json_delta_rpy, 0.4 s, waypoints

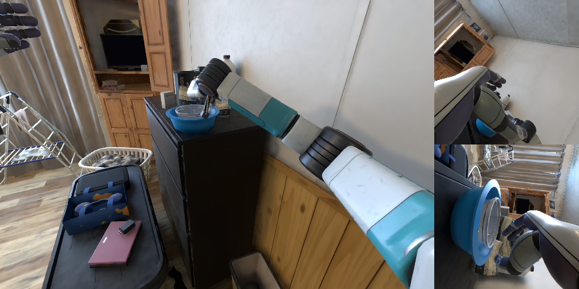R 757 -320 115, 52 -65 -56, 83 54 16, 41, tips 15 21 122, 24 77 123, 7 75 123, -8 30 73, -18 31 67. L 534 66 310, -2 -100 4, -93 1 -37, 93, tips 15 10 122, 21 -103 119, 4 -105 123, -13 -106 119, -28 -101 98. Camera 140 -42 276, 79 -41 -45, -46 -89 0

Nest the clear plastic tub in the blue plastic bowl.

{"right": {"position": {"x": -46.1, "y": 8.0, "z": 61.8}, "rotation": {"roll": 0.0, "pitch": 0.1, "yaw": -0.1}, "grip": 0.80, "thumb": {"thumb_x": 0.1, "thumb_y": -19.5, "thumb_z": 0.1}, "index": {"index_x": 0.2, "index_y": 18.9, "index_z": -1.4}, "middle": {"middle_x": -0.6, "middle_y": 18.3, "middle_z": 0.0}, "ring": {"ring_x": -0.6, "ring_y": 1.0, "ring_z": 4.2}, "little": {"little_x": 0.4, "little_y": 0.7, "little_z": 3.0}}, "left": {"position": {"x": -0.2, "y": -0.1, "z": 0.2}}}
